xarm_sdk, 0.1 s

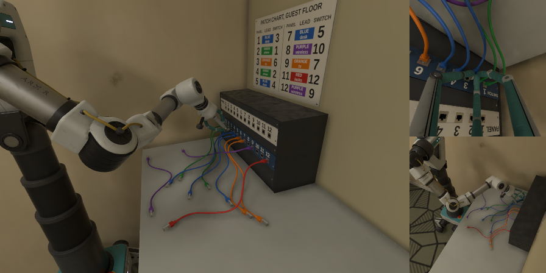R 692 122 921, 56 36 -74, -29 93 24, 3, tips 0 -15 197, 5 1 201, -2 -2 199. Base. Camera 395 -685 1262, 22 89 -40, 96 -27 -6
arm.set_servo_cartesian([692.4, 121.6, 921.4, 162.3, 38.9, -174.2])
arm.set_gripper_position(12)
arm.move_thumb(0.0, -15.3, 197.1)
arm.move_index(4.7, 1.2, 200.9)
arm.move_middle(-2.2, -1.8, 199.4)
base.move(0.0, 0.0, 0.0)

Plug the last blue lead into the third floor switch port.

arm.set_servo_cartesian([692.7, 122.2, 921.2, 172.6, 38.0, -170.3])
arm.set_gripper_position(67)
arm.move_thumb(0.0, -10.7, 195.9)
arm.move_index(-12.4, -7.6, 192.9)
arm.move_middle(12.8, -6.7, 193.3)
base.move(-0.1, 0.0, 0.0)
